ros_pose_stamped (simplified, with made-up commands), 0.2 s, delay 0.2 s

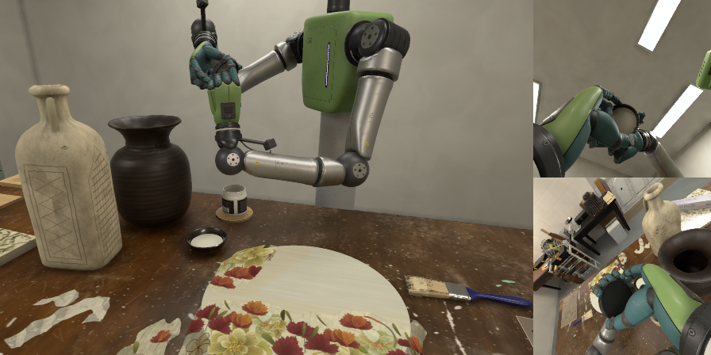R 478 139 402, -45 78 -43, 88 31 -36, 86, tips 15 -4 124, 24 97 126, 6 96 125, -10 40 66, -21 39 59. L 464 145 404, -17 -82 56, -14 -54 -83, 43, tips 17 -8 125, 15 -87 126, 6 -45 63, -10 -43 56, -22 -42 51. Camera 731 992 452, -38 -86 -35, -92 40 1
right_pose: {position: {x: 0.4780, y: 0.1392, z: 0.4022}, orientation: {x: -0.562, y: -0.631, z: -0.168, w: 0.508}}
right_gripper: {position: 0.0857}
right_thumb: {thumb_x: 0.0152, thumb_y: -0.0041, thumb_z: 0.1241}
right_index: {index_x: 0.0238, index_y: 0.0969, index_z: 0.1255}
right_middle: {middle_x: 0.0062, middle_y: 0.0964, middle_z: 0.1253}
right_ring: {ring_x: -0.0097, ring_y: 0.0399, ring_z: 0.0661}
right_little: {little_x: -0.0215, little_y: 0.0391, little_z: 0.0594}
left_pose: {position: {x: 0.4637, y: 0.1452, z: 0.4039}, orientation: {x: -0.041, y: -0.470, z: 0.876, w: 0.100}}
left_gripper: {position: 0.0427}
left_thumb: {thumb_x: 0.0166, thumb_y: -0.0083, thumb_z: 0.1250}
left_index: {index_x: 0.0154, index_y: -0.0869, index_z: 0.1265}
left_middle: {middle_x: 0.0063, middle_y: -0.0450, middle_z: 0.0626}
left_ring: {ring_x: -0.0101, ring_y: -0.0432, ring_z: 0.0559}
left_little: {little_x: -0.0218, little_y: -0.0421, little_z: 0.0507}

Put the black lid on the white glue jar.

right_pose: {position: {x: 0.4773, y: 0.1399, z: 0.4018}, orientation: {x: -0.562, y: -0.631, z: -0.167, w: 0.508}}
right_gripper: {position: 0.0816}
right_thumb: {thumb_x: 0.0153, thumb_y: -0.0028, thumb_z: 0.1247}
right_index: {index_x: 0.0238, index_y: 0.0934, index_z: 0.1255}
right_middle: {middle_x: 0.0062, middle_y: 0.0924, middle_z: 0.1253}
right_ring: {ring_x: -0.0098, ring_y: 0.0404, ring_z: 0.0661}
right_little: {little_x: -0.0212, little_y: 0.0390, little_z: 0.0598}
left_pose: {position: {x: 0.4636, y: 0.1441, z: 0.4047}, orientation: {x: -0.042, y: -0.470, z: 0.876, w: 0.101}}
left_gripper: {position: 0.0274}
left_thumb: {thumb_x: 0.0184, thumb_y: -0.0373, thumb_z: 0.1209}
left_index: {index_x: 0.0172, index_y: -0.0576, index_z: 0.1228}
left_middle: {middle_x: 0.0063, middle_y: -0.0450, middle_z: 0.0630}
left_ring: {ring_x: -0.0104, ring_y: -0.0426, ring_z: 0.0560}
left_little: {little_x: -0.0215, little_y: -0.0421, little_z: 0.0508}
